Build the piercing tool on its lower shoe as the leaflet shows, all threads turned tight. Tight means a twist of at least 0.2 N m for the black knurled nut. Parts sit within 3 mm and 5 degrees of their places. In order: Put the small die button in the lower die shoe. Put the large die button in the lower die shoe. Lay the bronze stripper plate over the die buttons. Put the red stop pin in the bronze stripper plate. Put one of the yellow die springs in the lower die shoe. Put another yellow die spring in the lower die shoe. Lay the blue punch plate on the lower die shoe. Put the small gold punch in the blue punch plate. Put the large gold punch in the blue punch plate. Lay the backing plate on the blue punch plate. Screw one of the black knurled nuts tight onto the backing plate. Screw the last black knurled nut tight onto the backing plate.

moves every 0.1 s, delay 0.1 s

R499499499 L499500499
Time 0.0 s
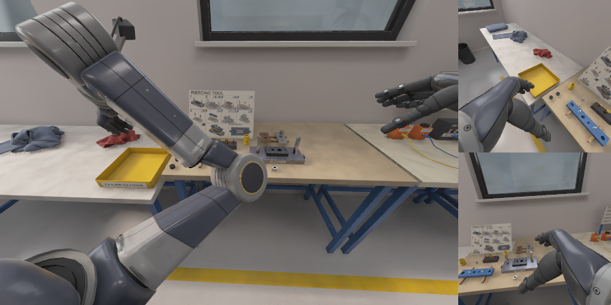C535 R588527334445567551541468586096t515488623i521606624m504606625r487607622l472604602e623572255 L444541346529581551593488466096t515512623i521394624m504394625r487393622l472396602e505552307 E515535

L498499499
L498498500501501501500
L496495502502502502500e496501504
L495491504504503504500e493503507
L493488506505503506500e491505509
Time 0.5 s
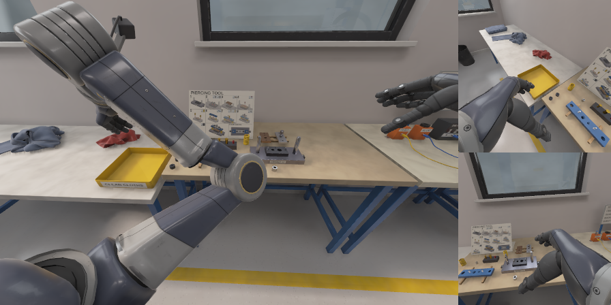C535 R588527334445567551541468586096t515488623i521606624m504606625r487607622l472604602e623572255 L443539347528581552593491464096t515512623i521394624m504394625r487393622l472396602e503553309 E515535

L491485508506504509500e489505510
L490481509507506511500e485503512
L490478510508507512500e482504514
L489476510508507515500e480507515
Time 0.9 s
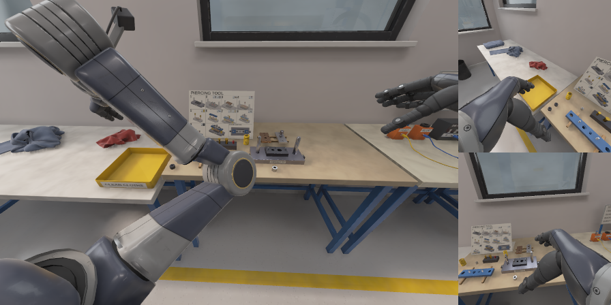C535 R588527334445567551541468586096t515488623i521606624m504606625r487607622l472604602e623572255 L439532351521579557590508457096t515512623i521394624m504394625r487393622l472396602e497554314 E515535

R498499499 L489474510508508518500e479508515
L489471511508509520500e476508516
L490469511508509522500e472507516
L491469510508510524500e467510517
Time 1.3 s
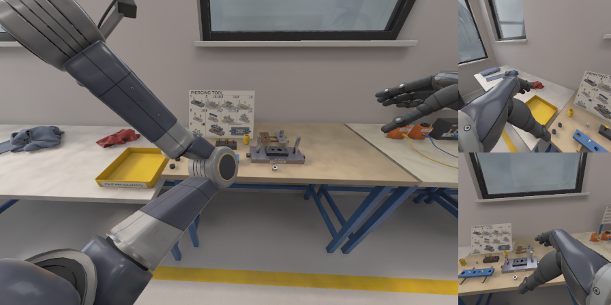C535 R588527334445567551541468586096t515488623i521606624m504606625r487607622l472604602e623572255 L435520356506576564577537449096t515512623i521394624m504394625r487393622l472396602e486556321 E515535

L493470510507510527500e464509515
L495471511505510529500e461510514
L498473511504510530500e459510512
L500477511503511531500e457511509
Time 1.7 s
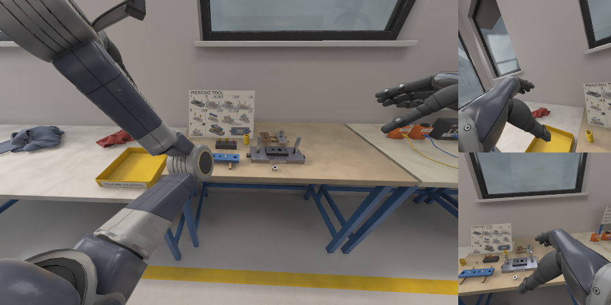C535 R588527334445567551541468586096t515488623i521606624m504606625r487607622l472604602e623572255 L432506362485569571546568443096t515512623i521394624m504394625r487393622l472396602e469560327 E515535

L501482512501511532500e457510506
L502487513499511533500e453509503
L503493514498512533500e452511500
L503500514496512532500e450510496
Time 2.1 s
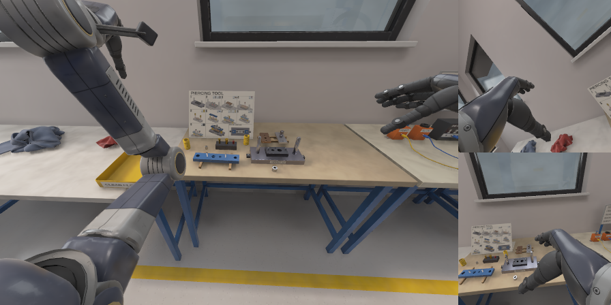C535 R588528334445567551541468586096t515488623i521606624m504606625r487607622l472604602e623573255 L432499368465557574499579438096t515512623i521394624m504394625r487393622l472396602e449564329 E515535

L503505514494512531500e450511493
L500508512495511526500e448508488
L496507507497506514500e445504483
L492505503499501501500e445497478
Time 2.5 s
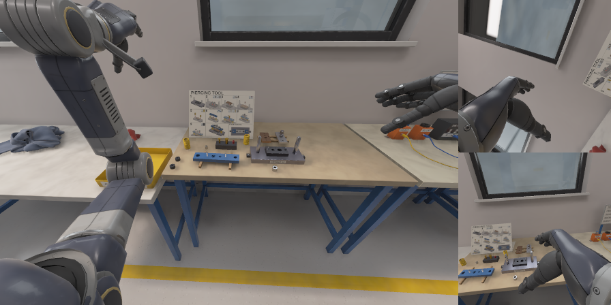C535 R588527334445567551541468586096t515488623i521606624m504606625r487607622l472604602e623572255 L432501374455547576458564436096t515512623i521394624m504394625r487393622l472396602e426566323 E515535

L489508502499497494500e446494473
L487515503497496491500e448491468
L483523505495495490500e453491465
L478529505493494489500e458492463
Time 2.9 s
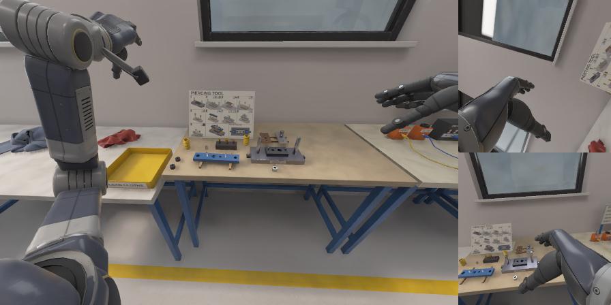C535 R588527334445567551541468586096t515488623i521606624m504606625r487607622l472604602e623572255 L428507376455553572467565431096t515512623i521394624m504394625r487393622l472396602e403562310 E515535

L475533504492493488500e462492460
L471537502492492487500e467492459
L469539499492491486500e471493458
L467540496492490485500e477494461
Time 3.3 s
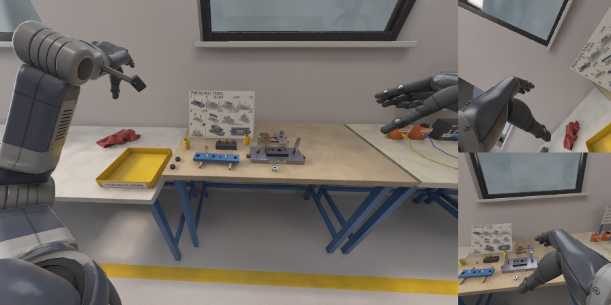C535 R588527334445567551541468586096t515488623i521606624m504606625r487607622l472604602e623572255 L416523377459569559487560421096t515512623i521394624m504394625r487393622l472396602e389559292 E515535

L466539493492489484500e481493462
L466538491493489485500e484492462
L467536488493489486500e488494466
L470533486494489486500e491494469
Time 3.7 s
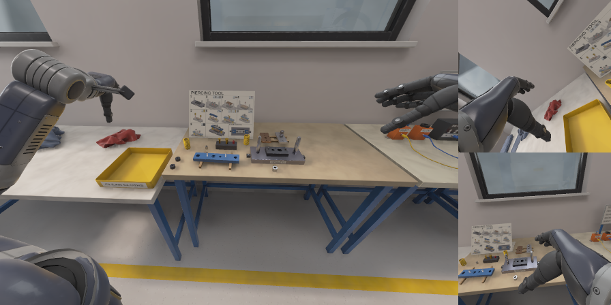C535 R588527334445567551541468586096t515488623i521606624m504606625r487607622l472604602e623573255 L402541374467583545513551415096t515512623i521394624m504394625r487393622l472396602e382557275 E515535

L472530486495489487500e493494471
L475526486496489489500e495494475
L479523487497490490500e497495480
L484518488497492492500e498496484
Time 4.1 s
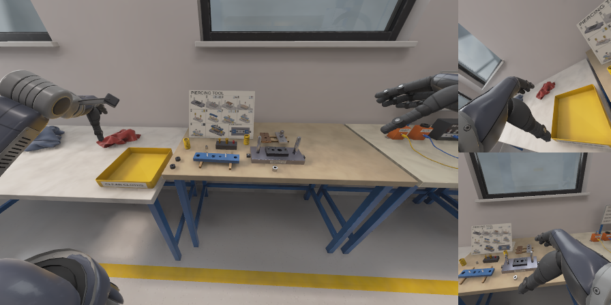C535 R588527334445567551541468586096t515488623i521606624m504606625r487607622l472604602e623572255 L390554368477591534536540416096t515512623i521394624m504394625r487393622l472396602e379554264 E515535

L487514490498494494500e499497488
L491509492499496496500e499499491
L495504495499498498500e500498497
hold
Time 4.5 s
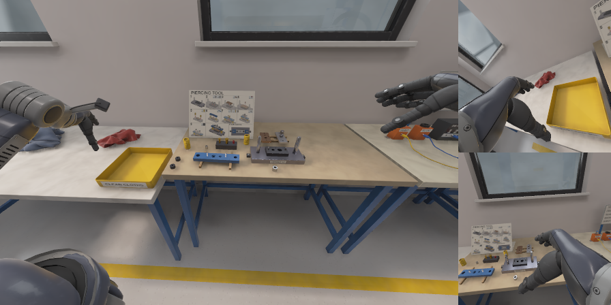C535 R588527334445567551541468586096t515488623i521606624m504606625r487607622l472604602e623572255 L386560364483594530546535418096t515512623i521394624m504394625r487393622l472396602e379554260 E515535

L500500499
hold
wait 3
L500498498
L501498497
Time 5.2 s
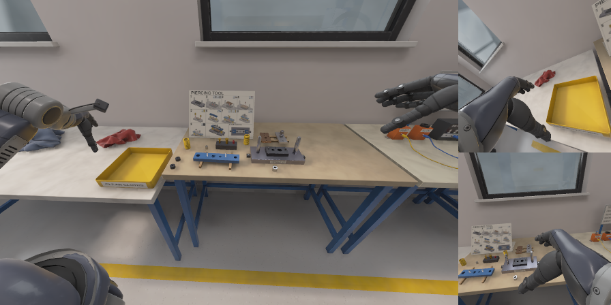C535 R588527334445567551541468586096t515488623i521606624m504606625r487607622l472604602e623572255 L385560364483594530546534418096t515512623i521394624m504394625r487393622l472396602e379553260 E515535

hold
hold
L500499499
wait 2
Li501500500r500508501l500502501
Li502500500m501500500r500538496l502520507
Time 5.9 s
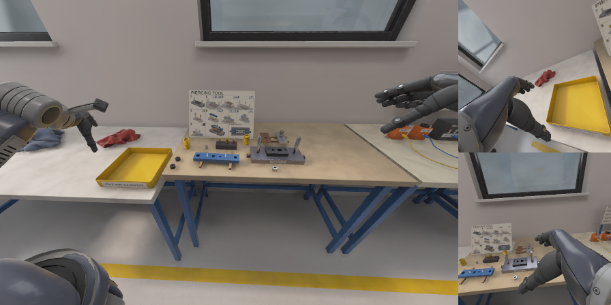C535 R588527334445567551541468586096t515488623i521606624m504606625r487607622l472604602e623572255 L385560364483594530546534418096t515512623i521394624m504394625r487393622l472396602e379553259 E515535

Li502500500m502500500r502563471l505551498
Lr502553450l507562471
Lr502526452l505541452
Lr501504473l502513464
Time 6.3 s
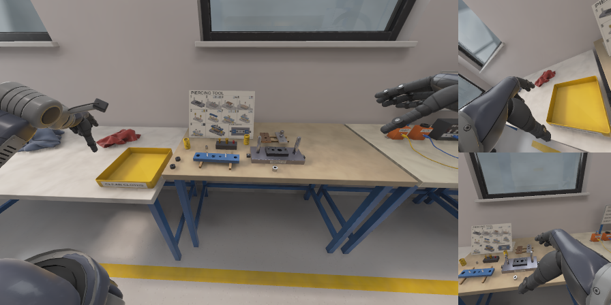C535 R588527334445567551541468586096t515488623i521606624m504606625r487607622l472604602e623572255 L385560363483594530546534418096t515512623i523394624m506394625r489459583l478458589e379553259 E515535

Ll500500482
Ll501500497
R500499499 L500498499r500500499l501500498
R500495499e500496500 L500495499l500500499e500494501
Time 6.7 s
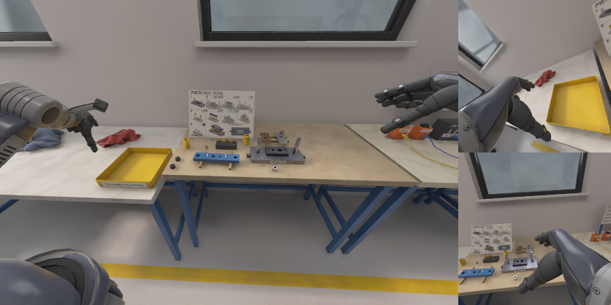C535 R588527334445567551541468586096t515488623i521606624m504606625r487607622l472604602e623572255 L385560364483594530546534418096t515512623i523394624m506394625r490460567l479462562e379553259 E515535

R500489498e500490500 L500489499e500489501
R501484498e500485500 L500484498l500500499e500484501
R501481498e500481500 L500480498e500480501
R500476499e500477501 L501476499e500477501
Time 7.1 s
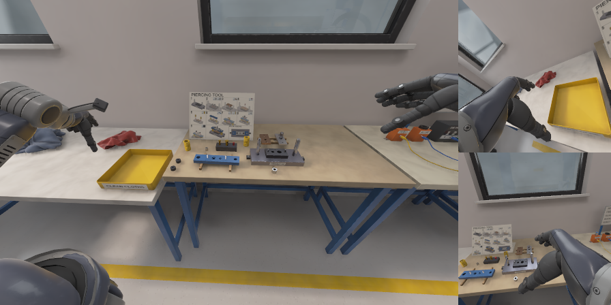C535 R588527334445567551541468586096t515488623i521606624m504606625r487607622l472604602e623571255 L385560363483594530546534418096t515512623i523394624m506394625r490460566l478462560e379552259 E515535

R500472499e500474502 L500472499l500499499e501475503
R500475499e500476502 L500474499e500478502
R500479498e500480501 L500478499e500479501
R500481498e500482500 L501481498e500481501
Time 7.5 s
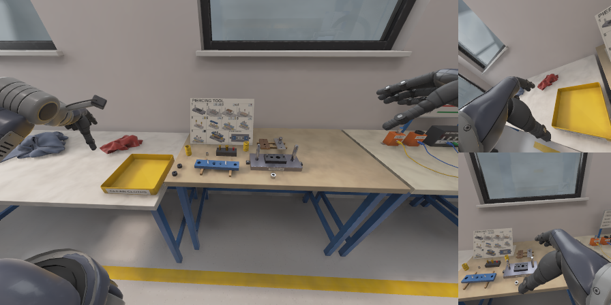C535 R588525335445567551541468586096t515488623i521606624m504606625r487607622l472604602e623570256 L385558364483594530546534418096t515512623i523394624m506394625r490460566l478461559e379551260 E515535

R501480498e500481500 L500480498e500481501
R501480499e500481500 L500480498e500481501
R500480499e500480501 L500479499e500480501
R500482499e500482501 L500482499e500482501
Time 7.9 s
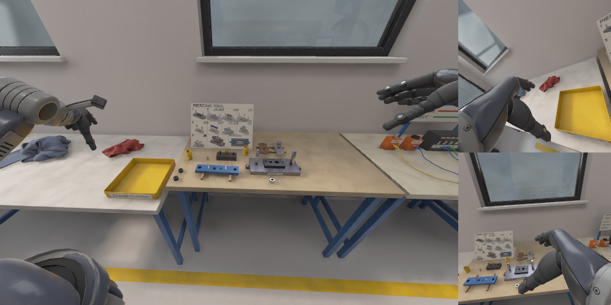C535 R588525335445567551541468586096t515488623i521606624m504606625r487607622l472604602e623569256 L385558363483594530546534418096t515512623i523394624m506394625r490460566l478461559e379551260 E515535

R500484498e500485500 L500484499e500484501
R501483498e500484500 L500483498e500484501
R501482498e500483501 L501482498e500482501
R500483498e499484501 L501483499e500483501
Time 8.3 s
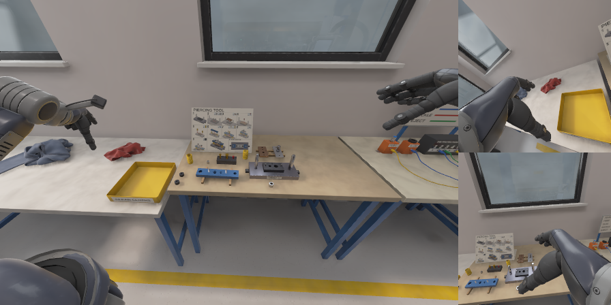C535 R588525334445567551541468586096t515488623i521606624m504606625r487607622l472604602e623569256 L385558363483594530546534418096t515512623i523394624m506394625r490460566l478461559e379551260 E515535

R500482499e499482500 L500482499e500482501
R500479499e500479500 L500478499e500479501
R500480498e500480500 L500479498e500479501
R500479498e500480501 L500478498e500479501
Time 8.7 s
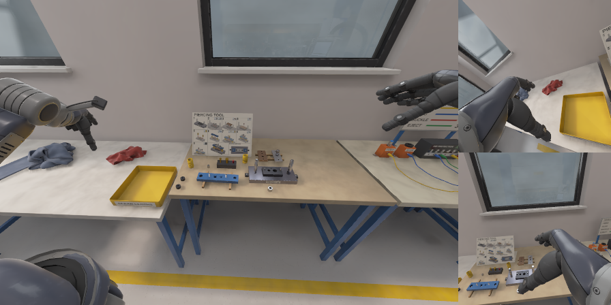C535 R588525334445567551541468586096t515488623i521606624m504606625r487607622l472604602e623570256 L385558364483594530546534418096t515512623i523394624m506394625r490460566l478461559e379551260 E515535

R501480498e500481501 L500480498e500480501
R500481499e500482500 L500481499e500482502
R500480499e500480500 L501480499e500481502
R500480498e500481500 L501480499e500480501
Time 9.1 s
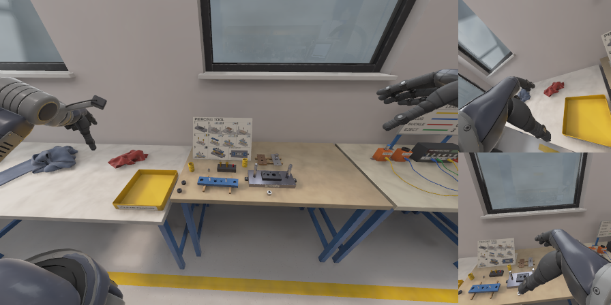C535 R588526335445567551541468586096t515488623i521606624m504606625r487607622l472604602e623570256 L385559364483594530546534418096t515512623i523394624m506394625r490460566l478461559e379551260 E515535

R501484498e500484500 L500484498e500482500
R501489498e499490499 L500489498e500486500
Re499495500 L500494498
R500498499
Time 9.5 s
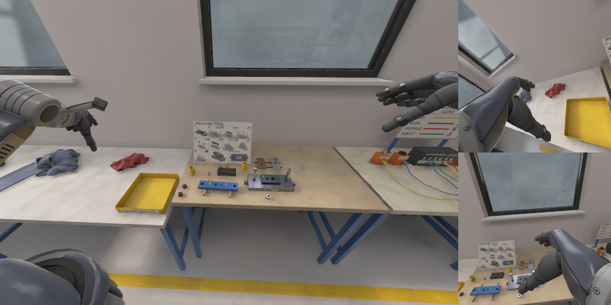C535 R588527334445567551541468586096t515488623i521606624m504606625r487607622l472604602e623573255 L385560363483594530546534418096t515512623i523394624m506394625r490460566l478461559e379553259 E515535

hold
hold
L501498499
hold
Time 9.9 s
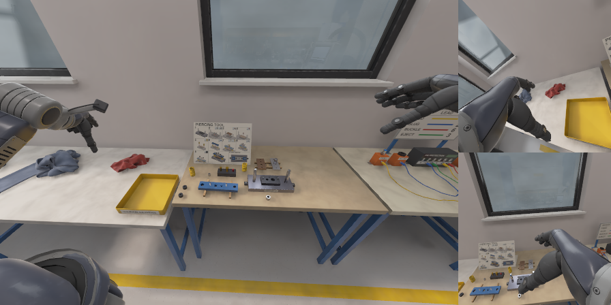C535 R588527335445567551541468586096t515488623i521606624m504606625r487607622l472604602e623573255 L385560363483594530546534418096t515512623i523394624m506394625r490460566l478461559e379553259 E515535

B502499501
B508498502
B515496504
B522493507
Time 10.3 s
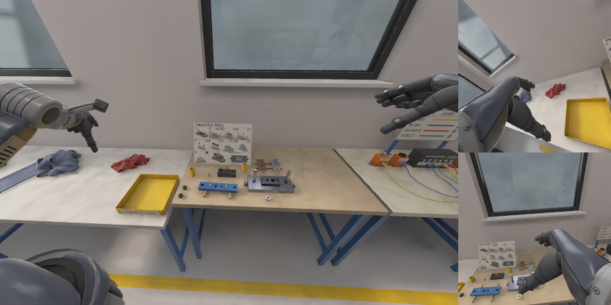C535 R588527335445567551541468586096t515488623i521606624m504606625r487607622l472604602e624573257 L386560364483594530546534418096t515512623i523394624m506394625r490460566l478461559e380553261 E516535

B528491509
B534490510
B540488512
B545487514
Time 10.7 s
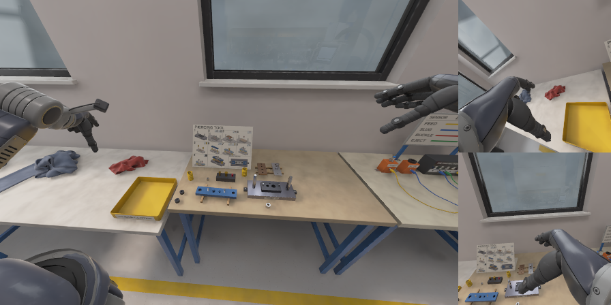C535 R588527335445567551541468586096t515488623i521606624m504606625r487607622l472604602e623573256 L386560364483594530546534418096t515512623i523394624m506394625r490460566l478461559e379553260 E515535

B549486515
B553484515
B556483517
B558483518
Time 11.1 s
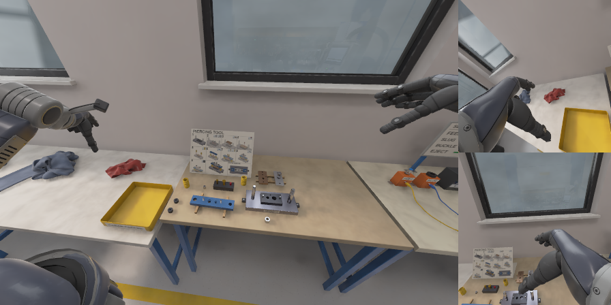C535 R588527335445567551541468586096t515488623i521606624m504606625r487607622l472604602e623573256 L386560364483594530546534418096t515512623i523394624m506394625r490460566l478461559e379553260 E516535

B559483518
B559483517
B558483517
B557484517
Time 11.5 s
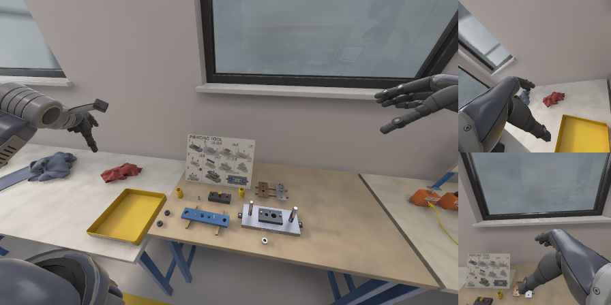C535 R588528335445567551541468586096t515488623i521606624m504606625r487607622l472604602e623572255 L385560363483594530546534418096t515512623i523394624m506394625r490460566l478461559e379553259 E515535

B555484517
B552485516
B548486515
B544487513
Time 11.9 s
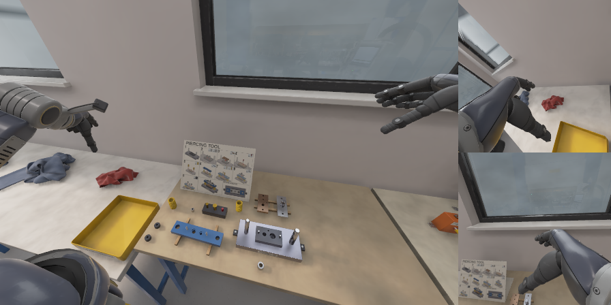C535 R588528334445567551541468586096t515488623i521606624m504606625r487607622l472604602e623572255 L385560363483594529546534418096t515512623i523394624m506394625r490460566l478461559e378553258 E515535

B538488511
B532490510
B526492508
B520494506
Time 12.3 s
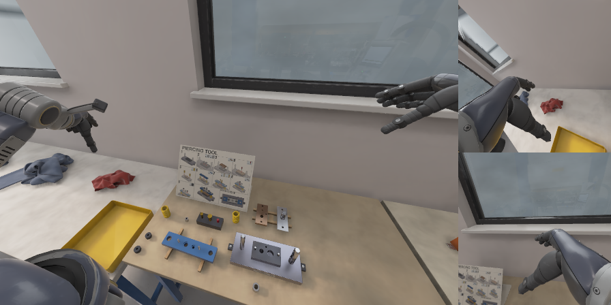C535 R588527334445567551541468586096t515488623i521606624m504606625r487607622l472604602e623572254 L385560363483594529546534418096t515512623i523394624m506394625r490460566l478461559e378553258 E515535

B513496504
hold
hold
hold
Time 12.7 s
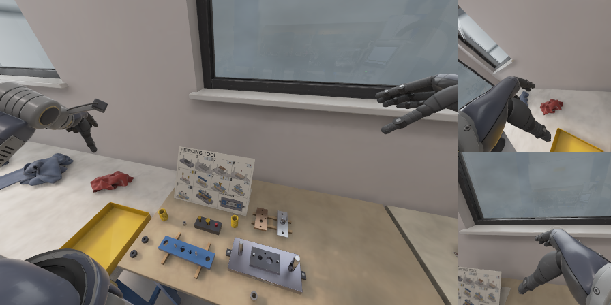C535 R588527334445567551541468586096t515488623i521606624m504606625r487607622l472604602e623572254 L385560363483594529546534418096t515512623i523394624m506394625r490460566l478461559e379553258 E515535

hold
hold
hold
E500506
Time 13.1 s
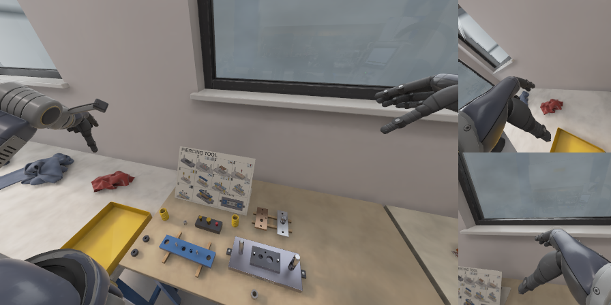C535 R588527335445567551541468586096t515488623i521606624m504606625r487607622l472604602e623572256 L385560364483594530546534418096t515512623i523394624m506394625r490460566l478461559e379553259 E516535

L500499498 E499527
E497557
E495583
R500499497 E495591
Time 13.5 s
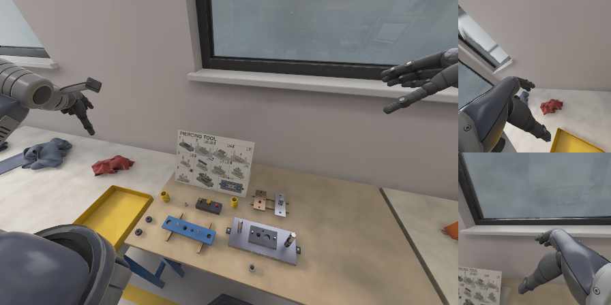C546 R587523338445567550540468586096t515488623i521606624m504606625r487607622l472604602e623569259 L384556365483594529547534419096t515512623i523394624m506394625r490460566l478461559e379550261 E515546

E496577
E498548
hold
hold
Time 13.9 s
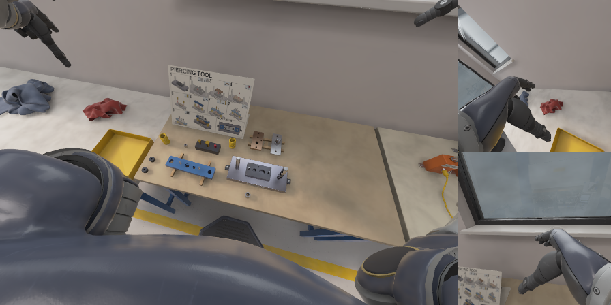C561 R586519343444567549539468587096t515488623i521606624m504606625r487607622l472604602e623564265 L382552368482594529548534419096t515512623i523394624m506394625r490460566l478461559e378545264 E514561

hold
hold
hold
hold
L510513497499500500500t500495501i501509501m500506500
